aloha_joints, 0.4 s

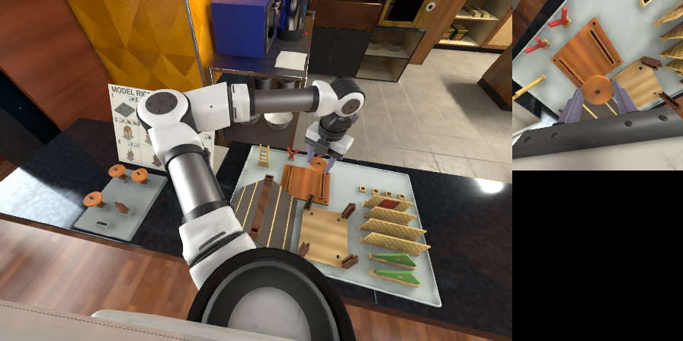R joints -43 100 87 117 80 88 -43, 659 -125 178, 1 -1 -100, -52 -86 0, 51. Torso joints 659. Base. Head 8 52. Camera 244 10 644, 61 9 -79, 14 -99 0
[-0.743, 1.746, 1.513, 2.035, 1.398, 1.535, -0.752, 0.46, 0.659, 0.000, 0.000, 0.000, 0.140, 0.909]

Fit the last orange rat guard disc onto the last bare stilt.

[-1.050, 1.733, 1.472, 2.183, 1.387, 1.555, -0.676, 0.41, 0.660, 0.000, 0.000, 0.000, 0.139, 0.909]
